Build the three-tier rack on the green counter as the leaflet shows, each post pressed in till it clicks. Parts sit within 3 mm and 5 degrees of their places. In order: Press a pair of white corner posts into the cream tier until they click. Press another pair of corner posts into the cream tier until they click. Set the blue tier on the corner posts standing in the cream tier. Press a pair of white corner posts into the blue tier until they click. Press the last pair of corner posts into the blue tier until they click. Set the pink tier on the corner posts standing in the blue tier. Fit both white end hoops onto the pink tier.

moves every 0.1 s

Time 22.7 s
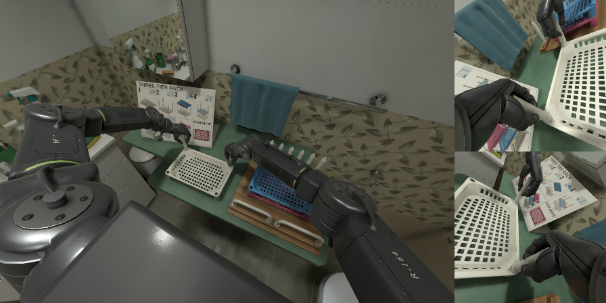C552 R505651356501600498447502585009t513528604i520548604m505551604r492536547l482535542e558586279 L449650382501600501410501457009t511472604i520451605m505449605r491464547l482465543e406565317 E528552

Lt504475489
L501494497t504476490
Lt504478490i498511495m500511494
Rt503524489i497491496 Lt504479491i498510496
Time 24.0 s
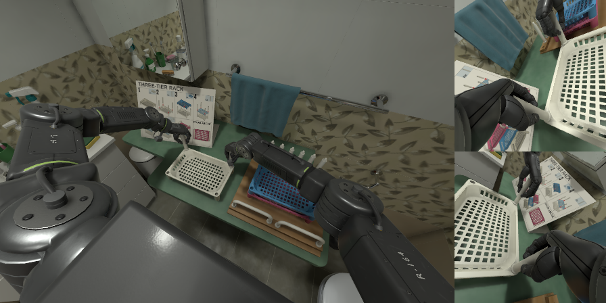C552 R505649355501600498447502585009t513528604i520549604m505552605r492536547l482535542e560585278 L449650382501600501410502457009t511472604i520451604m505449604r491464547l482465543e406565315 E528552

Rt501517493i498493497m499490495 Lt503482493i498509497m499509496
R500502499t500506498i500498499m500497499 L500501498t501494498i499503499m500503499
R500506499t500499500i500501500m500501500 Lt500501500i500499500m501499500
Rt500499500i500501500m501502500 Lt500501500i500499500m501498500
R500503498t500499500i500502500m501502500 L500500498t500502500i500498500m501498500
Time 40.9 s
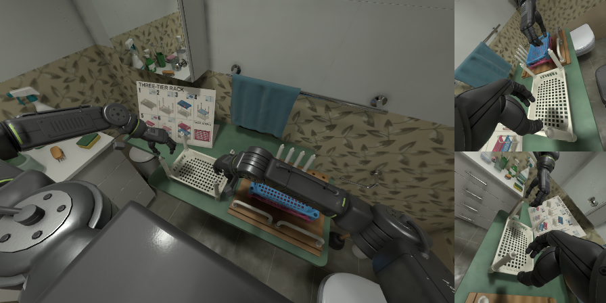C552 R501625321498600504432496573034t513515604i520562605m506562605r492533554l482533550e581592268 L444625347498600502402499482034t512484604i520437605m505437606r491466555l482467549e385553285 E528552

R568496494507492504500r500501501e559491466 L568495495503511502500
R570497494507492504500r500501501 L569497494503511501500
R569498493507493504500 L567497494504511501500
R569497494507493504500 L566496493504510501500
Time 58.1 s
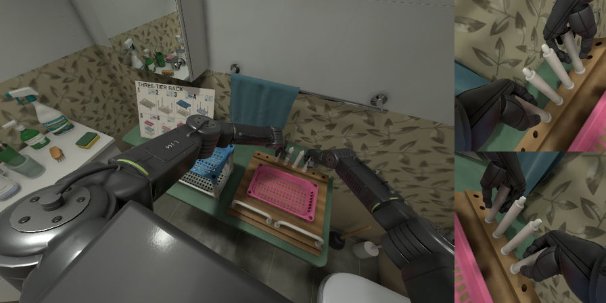C552 R592658355500600500502500600011t513527604i520550605m505552605r491534555l482533549e591590261 L561658370500600500434500425012t513474604i520449605m505449605r492466555l482467550e482582325 E528552

R498493498t502521491i498491496m499490495l501500498 L499493498t502480493i498511496m499509496r500500497l501500498
R498481498t502518493i498491497m499490496r500500498l501501498 L499481498t502480493i498511496m500509496l501499498
R499465498r500500498l501500498e516485497 L499465498r500500498
R499449499t502518493r500500498l500500498e521478496 L499450498r500500498l500500498
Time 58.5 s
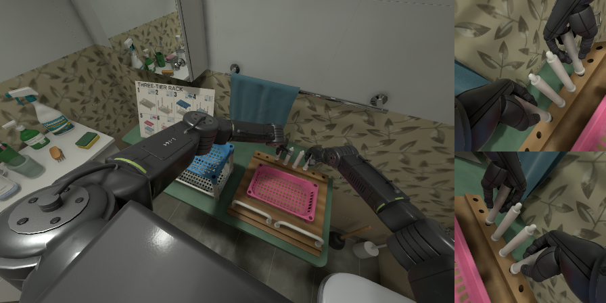C552 R592652355500600500502500600010t513528604i520549605m504551605r492533552l483533547e594588259 L561653370500600500434500425010t513473604i520450605m505450604r492466552l483467547e480579327 E528552

R499439498t502521492i498489496m500489495r500500498l500500498e522474496 L498439499t502477490i498512495m499510495r500500498l500500498
R499433498t502522491m500488495r500500498l500500498e520473496 L498433499t503475489i497513495m499512495r500500498
R494433499500499501500t502524489i497488495m500487494r500500498e515473500 L492433499t503474488i497514494m499512494r500500498l500500498
R485436499500497501500t502523491i498489496m501488495r500501498l500501498 L481436500500502501500r500500498
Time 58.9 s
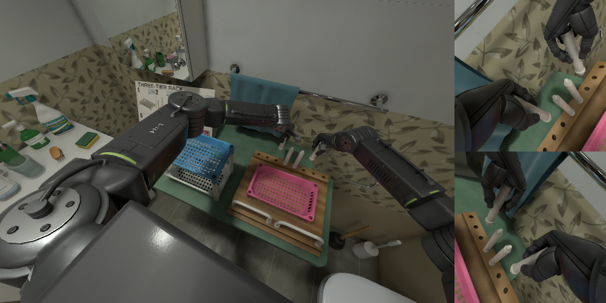C552 R591631355500600501502499600009t513528604i520548605m504550605r492533550l482533545e602579257 L561631370501600500434501425010t513472604i520450605m505450605r492466550l482467545e474567333 E528552

R472445499499494500500t502522491i498490496m501489495l500501499 L465446502500504501500t503476489r500499498l500499498e459469511
R461457499499492500500t501521492r500501499 L449458504499506500500e448475509
R453469500499491500500t501518493i498492497m500491496r500501499l500501499 L439469505499506500500t502478491i497513495m500511495e441479505
R450476500500490500500t501516494i498493497m500492496 L434476506499507500500t502479491r499499499l500499499
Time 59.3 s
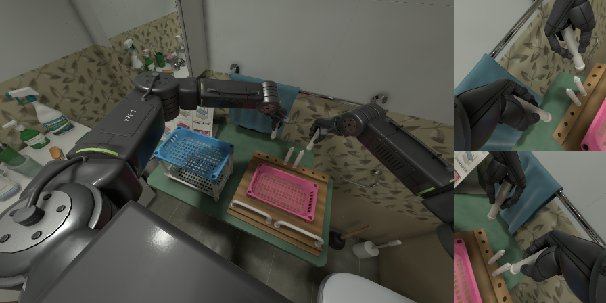C552 R580614355500600500494500600010t513527604i520548605m505551605r492534548l482534543e603573260 L546614371501600501430501429009t513472604i520450605m504450605r492466548l482466543e456558336 E528552

R449479499500490500500t500512496i499495498m500494497r500501499 L433479506499507501500t502479492i498512496m500510495
R449480499500490501500t500509498i499496499m500495498 L433480506499507501500t502480492r500499499
R449481498500490501500t500511497m500494498r500501499 L433480506499507501500t502481493r500499500
R450482498500490501500t501513496i499494498m500493497e483492517 L433482505499508500500t502482493i498510496m500509496r500499500
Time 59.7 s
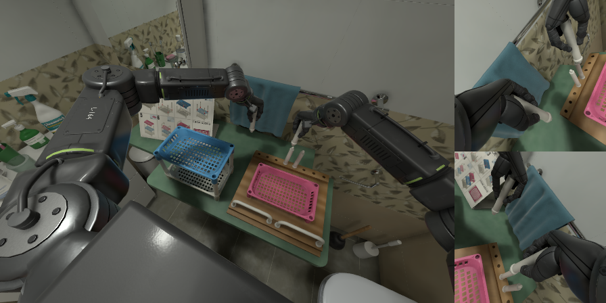C552 R562607355500600500482500598011t512527604i520549605m505551605r492536547l482535543e599571265 L523607374500600501424501435009t512473604i521451605m504451605r492465547l482465542e434554333 E528552

R449485498500490500500t501512496e481491518 L432485505499508500500t502483494m500508496
R449488499500489500500i499495498 L432489506500507500500t502484495i498509497m500507497
R449493499500490500500t501511497 L433494506500507501500
R451497499500490501500t501512496 L435497506500507501500
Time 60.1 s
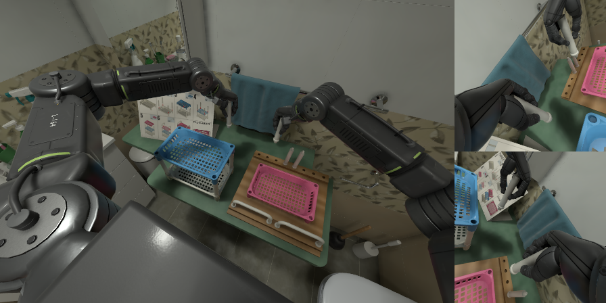C552 R544603355500600500470500595011t512527604i520549605m506551605r492536547l482535543e593569271 L499603376501600501419501442010t512473604i521451605m504450605r492464547l482465542e416553324 E528552

R452500498500491501500t501513496 L436500505499507501500t502485495
R454501498500491500500 L438500505499506500500t502486495i497508497m501506497
R454500498500491500500i498494498m499492497 L438501505500506500500
R454500498501491500500 L439500504500506500500m500506497
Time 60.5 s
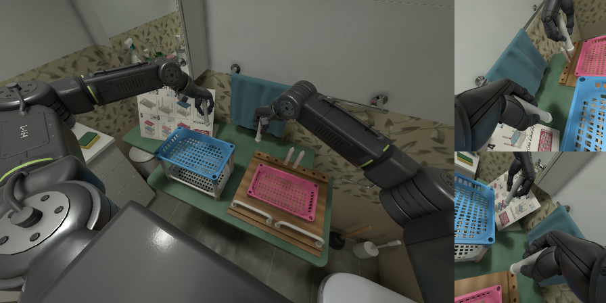C552 R527604355500600499459501591011t512527604i520549605m505551605r492536547l482535543e584569276 L477603378501600500414500449011t512474604i519450605m506450605r492464547l482465542e404554315 E528552

R453500498501491501500e472493515 L439501504500506501500t502484494i499509496m499507497
R454501498500491501500e473487514 L440500504500506501500t502481493i499510496m499508496
R459500499500492500500t502514495i499494498e475480513 L446500504500506501500t502483494m500507497
R467500499500494500500t502516494i499493497m500491496e479480510 L456500503500505500500t502479491i497512495m500510495
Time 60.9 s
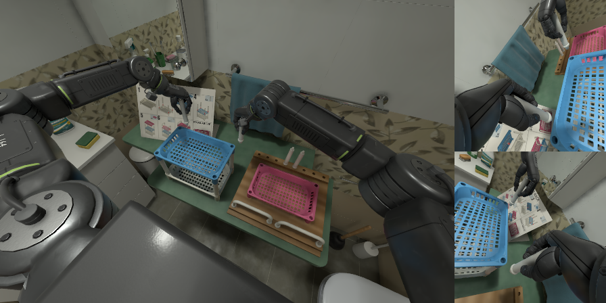C552 R511604355500600499449501586010t512527604i520549605m505551605r492536547l482535543e575565281 L456604381500600500411500455010t512473604i520450605m505450605r492464547l482465542e397553308 E528552

R478499499501496500500t502518494e485485507 L471500502t503477491i497513495m500511495
R490499498t502519493i499492497m500490495 L485499500
Rt502517494 L495499499500501501500t503476490i498514494
Rt501514495i499494498m500492496 Lt503477491i498513495m499510495
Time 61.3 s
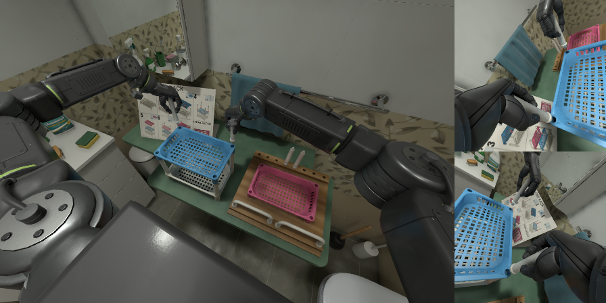C552 R506604356500600500446500584010t513527604i520548605m505551605r492536547l482535543e572561282 L448604381500600500409500458010t512473604i520450605m506450605r492464547l482465542e396553306 E528552

Lt502479491i498512495m499509495
Rt501514496 L501499498t502481493i498511496m499509496
Lt502482493m500508496
hold
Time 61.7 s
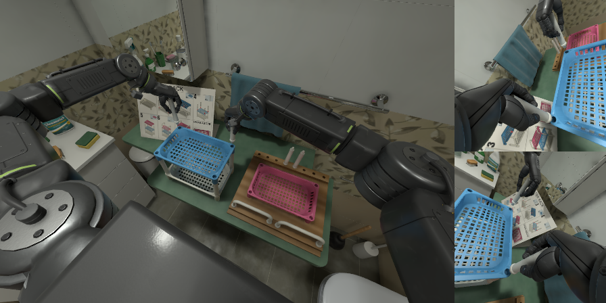C552 R505604356500600500446500584010t513527604i521549605m506551605r492536547l482535543e572561282 L448604381500600500409500458010t512473604i520450605m505450605r492464547l482465542e396553306 E528552

hold
Rt501513496i498495499m499492497
Rm499493497
R501499498t501512496 Lt502483494i498510496
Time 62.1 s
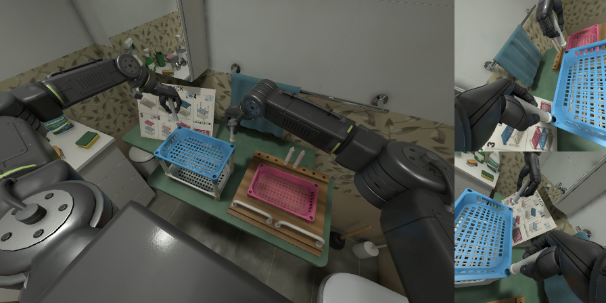C552 R505604356500600500446500584010t513527605i520549606m505551605r492536547l482535543e572561282 L448604381500600500409500458010t512473604i520451605m505450605r492464547l482465542e396553306 E528552

Rt501511497i499495498
Rt501510497i499496498m500494497
R501500498t501509498m500494498 L501500498
R500506498t501509497 L502506499
R500513498t501511497 L502513499501500500500
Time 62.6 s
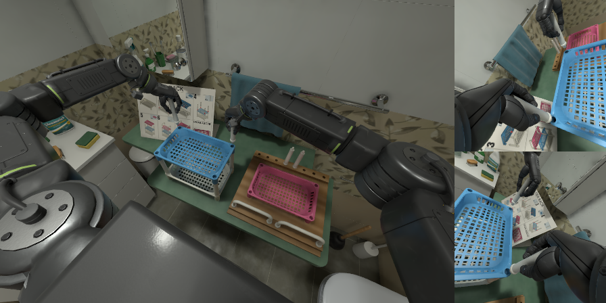C552 R506605355500600500446500584011t513527605i520549605m505551605r492536547l482535543e572562282 L448605381500600500409500458010t512473604i520451605m505450605r492464547l482465542e396553306 E528552

R499517498m500494497 L502517499
R500518498i499495499m500493497 L502518499501500499500t503482493i498511495
R500517498 L501516499
R500514498 L501514498
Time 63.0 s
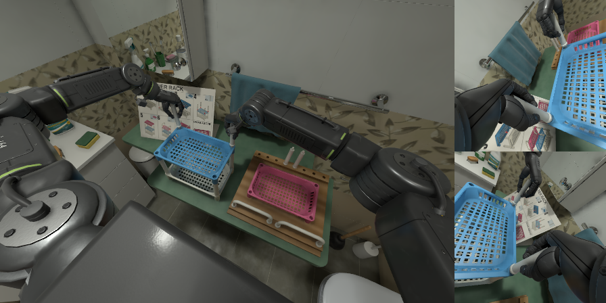C552 R505611355500600500446500584011t513527605i520549606m505551605r492536547l482535543e571565282 L449611382501600501409501458010t512473604i520451605m505451605r492464547l482465542e397554307 E528552

R500509498 L500509498501499500500t503478491i498513495m500509496
Rt500510497i499496498m500494497 Lt503475489i498514494m500511495
Rt500509497 Li497514494
Rt500510497
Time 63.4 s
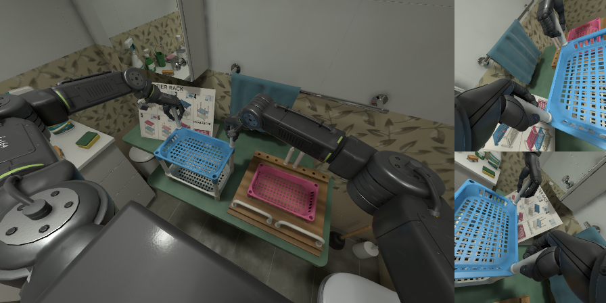C552 R505613356500600500446500584011t513526605i520549605m506551605r492536547l482535543e571567282 L449613382501600502410502457010t512473604i521451605m506450605r492464547l482465542e397555307 E528552

Rt501513496i499495499m499493497 Lt503477491i496513495m498511495
Rt502520492i499492497m499490495r499500501 Lt503479491i497512495m498510495
R501504499t503523490i498490496m499488494 L501504499t504480492i498512495m499509496
R501507500t502522491 L500507500t503481493
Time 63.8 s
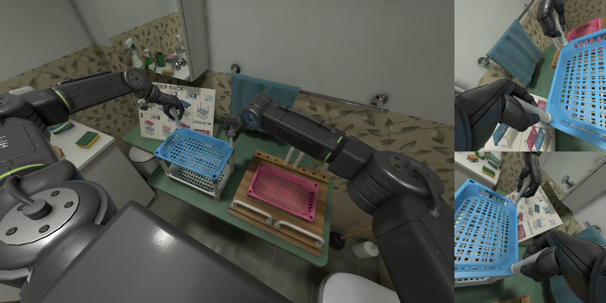C552 R505613356500600500446500584009t513527604i520548605m505551604r491536547l482535543e571567282 L449613382501600502410502457010t512473604i519451605m505451605r492464547l482465542e397555307 E528552

R501509500i498491497r500500499 L500509500t503480492
R501511501t503525490i498490496m500487494 L500511500t503479492
R501511501 L500511501
Rt503524490m499488495 Lt504476490i497513494m500510495
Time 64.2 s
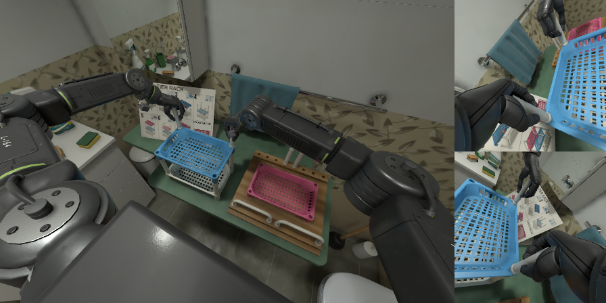C552 R505614357500600501446499584009t513527604i520548605m506551604r491536547l482535542e570568284 L449614383501600502410502457009t512473604i520451605m505451604r492464547l482465542e397555310 E528552

Rt502523491m499489496 Lt504474489i498512495m499511494
Rt502522491 L500509500
R501505500 L500500500t504473488
R501501499 L500492499m501511495
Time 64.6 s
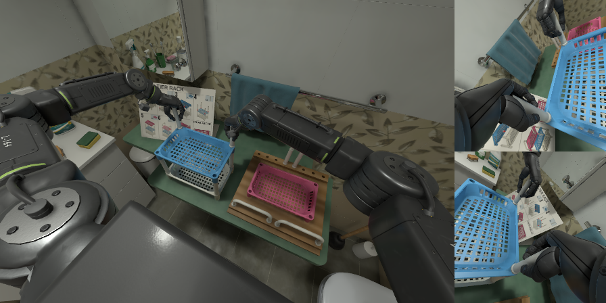C552 R505614357500600501446499584009t513527604i520548605m505551605r491536547l482535542e569567284 L449614383501600502410502457009t512473603i521451604m503451604r492464547l482465542e397555310 E528552

R501500499t502521492i498491497m499490496 L500491499
hold
L501494497t502476490
Rt502519493i498492497m500492497 Lt501478491i496511496
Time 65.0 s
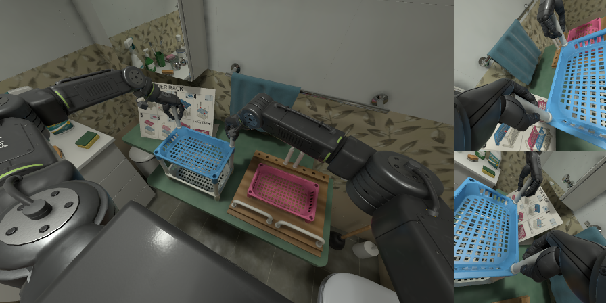C552 R505613356500600500446500584009t513527604i520548605m504550605r491536547l482535542e570567282 L449612382500600502410501457009t513473604i521451605m506450605r492464547l482465542e396555307 E528552

Rt502518494 Lt501480492i497510496m499510495
Rt502517494i499493497m501492497 Lt501482493m499509495
R501500498t502516495 L500499499t501483494i498509497m499509496
R501497498m500493497 L500502499
R500493498t501516495 L500506499
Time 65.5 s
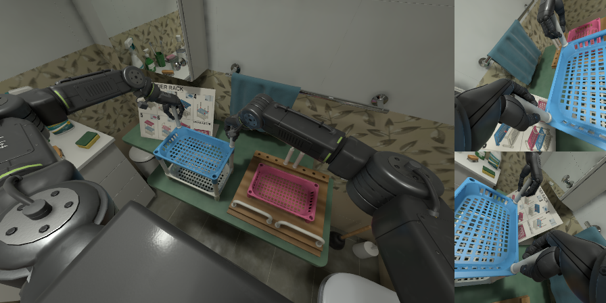C552 R505613356500600500446500584010t513527604i520548605m505551605r491536547l482535542e571567282 L449612382500600502410501457010t513473604i521450605m505450605r492464547l482465542e396555307 E528552

R500493498 L500506498
Rt500510497i498495499m500495498r500501500
R501497498t500511496i498495498m500494497 Lt502481493i498510496m499509495
Rt501512496i498494498 Lt502480492m499510495
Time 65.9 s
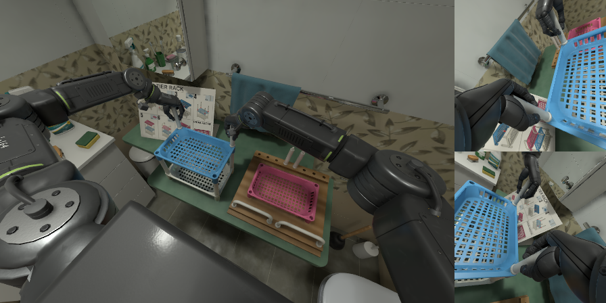C552 R505612355500600500446500584010t513527604i520549605m505551605r491536547l482535542e571566282 L449613382501600502410502457010t513473604i521450605m505450604r492464547l482465542e397555307 E528552

Rt501513496i499493497m500493497
Rt501516495i499492497m500492497 Lt503478491i497511496m500511495
R501499498t501513496i499493498m500493498 Lt502482494i498509497m500509496
R501503498500500501500t500504499i499498499m500498499 Lt501494498i499503499m500503499
R501506498t500499500i499501500m500501500 Lt500501500i501500500m500499500
Rt500498500i499502500 Lt500501500i500499500
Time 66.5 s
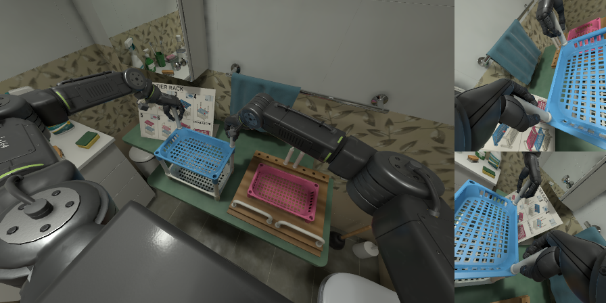C552 R505613355500600500446500584013t513526605i520550605m504552606r491536547l482535542e571567282 L449613382501600502410501457012t513474604i521449605m505449605r492464547l482465542e396555307 E528552

Rt500498500i500502500m500502500 L500500499t500502500i500498500m500498500
Rt500498500i500502500m500502500 Lt500502500i500498500m500497500
R500498499t500495500i500507500m500506500r500499501l500500501 L500497499t500506500i500493500m500493500r500501501l500501501
R500488499t500494500i500509500m500507500r500500503l500499503e500491501 L500487498t500506500i499492500m500492500l501502502
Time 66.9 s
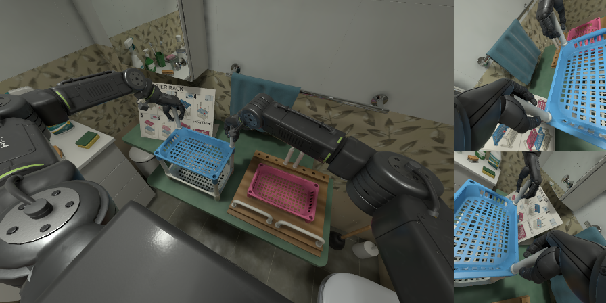C552 R505613356500600500446500584021t513522605i520555605m505557606r491536548l482535543e571567282 L449613382501600502410501457022t512479604i521444605m505444605r492465548l482465543e397555307 E528552

R501475499i500507500r500499504l500498505 L501474498r500501505l500501503
R501458498m501502500r500497504l500499503 L501457498r500501504l500501503
R502445497r500498503e501466504 L503445498l500501505
R509442497500501500500r500499504l501500501e506459502 L510441497r500500502
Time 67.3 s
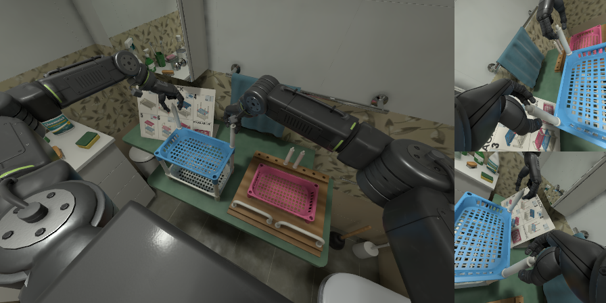C552 R506599355500600500446500584029t512519605i520560605m505560606r492534552l481533547e572560282 L449599382501600502410501457029t512482604i520440605m505440605r492466552l482467548e396553306 E528552

R518446497500502500500e512462498 L522447495500499500500l501500503e504497505
R533464496500505500500l500500501e508478498 L540464493499497500500r500500502e511495513
R547480495500506500500l500500501e530490488 L556480491499495500500m501500501e515494518
R555493494500507500500l500500501e536497484 L566492490499495500500r500500502e520494522
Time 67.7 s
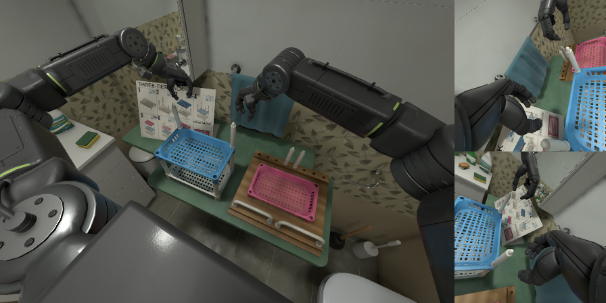C552 R518587355500600500451500587029t512519605i520560605m505560606r492534555l482533548e579550280 L464587380501600501411501454029t512482604i520440605m505440605r492466554l482467550e399551309 E528552

R558497494500507500500l500500501 L569496489500495500500
R557497494500508500500l500500501 L569496488500495500500
R556496494500508500500 L568496488500494500500
R556496494500508500500l501500501 L567496488500494499500
